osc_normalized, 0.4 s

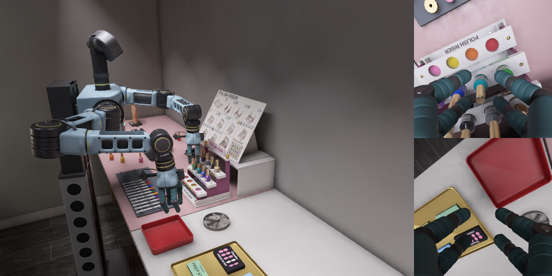R 265 -505 940, 12 -4 -99, 34 94 0, 28, tips 19 -22 131, 19 22 131, -19 22 131, -19 -22 131. L 419 -116 920, 1 0 -100, 21 98 0, 26, tips 18 21 131, 19 -21 131, -19 -21 131, -19 21 131. Base. Camera 165 -1324 1458, 24 91 -33, 97 -26 -1

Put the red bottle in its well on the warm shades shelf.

[0.000, 0.000, 0.000, 0.000, 0.000, 0.000, 0.50, 0.000, 0.000, 0.000, 0.000, 0.000, 0.000, 0.000, 0.000, 0.000, 0.000, 0.000, 0.000, 0.011, 0.619, 0.042, -0.001, 0.004, -0.179, 0.54, 0.000, 0.000, 0.000, 0.000, 0.000, 0.000, 0.000, 0.000, 0.000, 0.000, 0.000, 0.000, 0.000, 0.000, 0.000]
